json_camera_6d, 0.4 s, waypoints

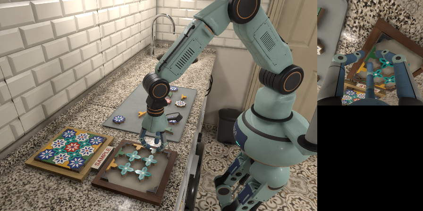R -15 152 817, -3 86 52, -30 48 -82, 30, tips 0 -23 147, 20 11 146, -20 11 147. Base. Camera 596, 3 -86 -51
{"arm": {"position": [-0.015, 0.152, 0.817], "rotation": [0.952, 0.179, -0.247, -0.304, 0.484, -0.820], "gripper": 0.030, "thumb": [0.000, -0.023, 0.147], "index": [0.020, 0.011, 0.146], "middle": [-0.020, 0.011, 0.147]}, "base": [0.000, 0.000, 0.000]}

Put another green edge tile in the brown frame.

{"arm": {"position": [0.009, 0.069, 0.936], "rotation": [0.717, 0.373, -0.588, -0.696, 0.356, -0.623], "gripper": 0.030, "thumb": [0.000, -0.023, 0.147], "index": [0.020, 0.011, 0.146], "middle": [-0.019, 0.011, 0.146]}, "base": [0.000, 0.000, 0.000]}
